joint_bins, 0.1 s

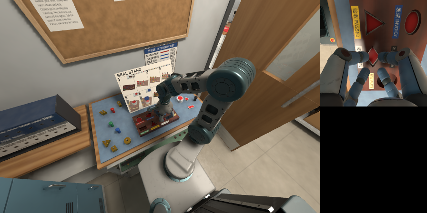R joints 67 -88 -4 139 0 46 65, 354 -66 69, 0 0 -100, 72 -70 0, 32, tips 0 -26 158, 25 0 157, 0 25 157, -25 0 158. Torso joints 529. Base. Head -26 52. Camera 7 130 694, 55 -27 -79, -44 -90 0

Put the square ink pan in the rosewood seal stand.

132 138 131 123 128 129 116 54 128 128 128 128 128 128 128 128 128 128 128 128 128 128 128 128 128 128
